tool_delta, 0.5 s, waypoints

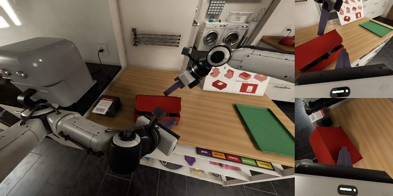R 100 339 380, -49 84 24, 67 18 72, 0. L 107 359 222, 58 55 60, 75 -9 -65, 0. Base. Head 0 45. Camera 1364, 0 70 71, 100 0 0

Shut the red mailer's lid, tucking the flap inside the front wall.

R500500500500500500500 L542468475491473503500 B500500500 E499500
